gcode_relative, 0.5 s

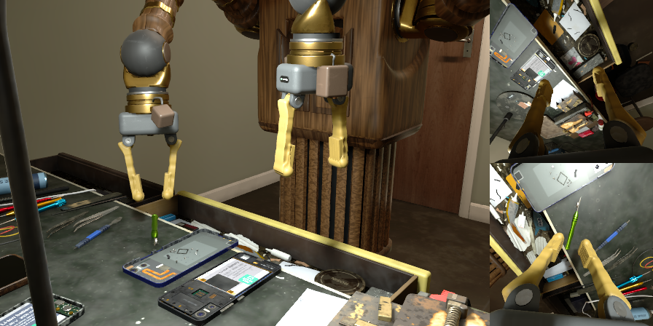R 579 10 62, 11 14 -98, 79 -61 0, 27. L 504 252 140, 0 1 -100, -94 35 0, 70. Camera 989 571 296, -72 -64 -27, -67 74 0

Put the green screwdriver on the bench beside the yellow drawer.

T1 G91 G1 X-35.7 Y-43.3 Z53.4 A0.0 B-0.3 C-0.1 S68.6
